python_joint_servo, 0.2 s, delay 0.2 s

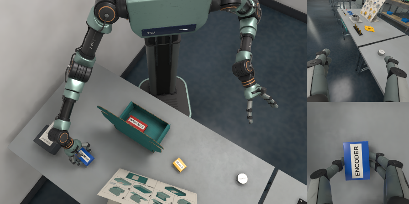R joints 21 33 47 52 -67 18, 523 -490 40, 25 23 -94, 68 -73 0, 50, tips 0 -36 145, 12 31 147, -12 31 147. L joints -31 36 127 -21 -53 156, 449 411 231, 79 36 -50, 44 -90 5, 126, tips 0 75 145, 12 -74 147, -12 -74 147. Torso joints 880. Base. Camera 819 -107 1390, -39 1 -92, 10 99 -3
right.servo_j([0.364, 0.584, 0.825, 0.912, -1.168, 0.308])
right.gripper.move(0.050)
right.move_thumb(0.000, -0.036, 0.145)
right.move_index(0.012, 0.031, 0.147)
right.move_middle(-0.012, 0.031, 0.147)
left.servo_j([-0.542, 0.620, 2.222, -0.364, -0.923, 2.728])
left.gripper.move(0.126)
left.move_thumb(0.000, 0.075, 0.145)
left.move_index(0.012, -0.074, 0.147)
left.move_middle(-0.012, -0.074, 0.147)
torso.move(0.880)
base.move(0.000, 0.000, 0.000)

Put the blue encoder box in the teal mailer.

right.servo_j([0.014, 0.762, 1.216, 1.259, -1.256, 0.398])
right.gripper.move(0.035)
right.move_thumb(0.000, -0.018, 0.142)
right.move_index(0.012, 0.017, 0.144)
right.move_middle(-0.012, 0.018, 0.144)
left.servo_j([-0.541, 0.621, 2.221, -0.364, -0.923, 2.727])
